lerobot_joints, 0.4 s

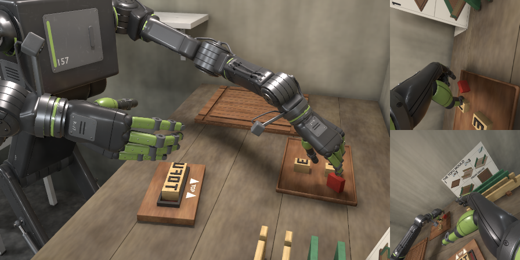R joints 30 38 -6 108 -101 59 -117, 536 -171 297, 10 97 -23, 99 -13 -11, 96, tips 15 -12 123, 21 106 124, 4 106 125, -13 107 122, -28 104 102. L joints 67 17 -62 50 27 -59 7, 723 221 78, 14 46 -87, -94 33 2, 33, tips 15 -14 124, 15 -80 125, 6 -44 74, -10 -40 66, -22 -39 60. Torso joints 435. Base. Camera 923 -562 538, -55 71 -44, 80 61 0
{"right_j1.pos": 29.7, "right_j2.pos": 38.4, "right_j3.pos": -5.6, "right_j4.pos": 108.0, "right_j5.pos": -101.3, "right_j6.pos": 58.5, "right_j7.pos": -116.5, "right_grip.pos": 100, "right_thumb_x.pos": 14.9, "right_thumb_y.pos": -11.9, "right_thumb_z.pos": 123.1, "right_index_x.pos": 21.1, "right_index_y.pos": 105.6, "right_index_z.pos": 124.2, "right_middle_x.pos": 3.9, "right_middle_y.pos": 106.2, "right_middle_z.pos": 125.3, "right_ring_x.pos": -12.6, "right_ring_y.pos": 106.7, "right_ring_z.pos": 121.6, "right_little_x.pos": -28.1, "right_little_y.pos": 104.4, "right_little_z.pos": 102.2, "left_j1.pos": 67.4, "left_j2.pos": 17.0, "left_j3.pos": -61.7, "left_j4.pos": 49.7, "left_j5.pos": 27.1, "left_j6.pos": -58.7, "left_j7.pos": 6.8, "left_grip.pos": 35, "left_thumb_x.pos": 15.4, "left_thumb_y.pos": -13.7, "left_thumb_z.pos": 124.2, "left_index_x.pos": 15.2, "left_index_y.pos": -79.8, "left_index_z.pos": 125.2, "left_middle_x.pos": 5.7, "left_middle_y.pos": -44.0, "left_middle_z.pos": 73.9, "left_ring_x.pos": -9.8, "left_ring_y.pos": -40.3, "left_ring_z.pos": 66.1, "left_little_x.pos": -21.5, "left_little_y.pos": -39.3, "left_little_z.pos": 59.5, "t1.pos": 435.4, "forward.pos": 0.0, "left.pos": 0.0, "turn_left.pos": 0.0}

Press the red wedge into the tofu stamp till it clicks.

{"right_j1.pos": 29.7, "right_j2.pos": 38.4, "right_j3.pos": -5.6, "right_j4.pos": 108.1, "right_j5.pos": -101.3, "right_j6.pos": 58.5, "right_j7.pos": -116.5, "right_grip.pos": 100, "right_thumb_x.pos": 14.9, "right_thumb_y.pos": -11.9, "right_thumb_z.pos": 123.1, "right_index_x.pos": 21.1, "right_index_y.pos": 105.6, "right_index_z.pos": 124.3, "right_middle_x.pos": 3.9, "right_middle_y.pos": 106.2, "right_middle_z.pos": 125.3, "right_ring_x.pos": -12.6, "right_ring_y.pos": 106.7, "right_ring_z.pos": 121.6, "right_little_x.pos": -28.2, "right_little_y.pos": 104.3, "right_little_z.pos": 102.2, "left_j1.pos": 68.2, "left_j2.pos": 15.5, "left_j3.pos": -63.1, "left_j4.pos": 41.3, "left_j5.pos": 26.1, "left_j6.pos": -49.3, "left_j7.pos": -0.2, "left_grip.pos": 35, "left_thumb_x.pos": 15.2, "left_thumb_y.pos": -13.6, "left_thumb_z.pos": 124.2, "left_index_x.pos": 15.3, "left_index_y.pos": -79.9, "left_index_z.pos": 125.2, "left_middle_x.pos": 5.7, "left_middle_y.pos": -43.7, "left_middle_z.pos": 73.5, "left_ring_x.pos": -9.8, "left_ring_y.pos": -40.5, "left_ring_z.pos": 65.5, "left_little_x.pos": -21.1, "left_little_y.pos": -39.1, "left_little_z.pos": 59.5, "t1.pos": 435.4, "forward.pos": 0.0, "left.pos": 0.0, "turn_left.pos": 0.0}
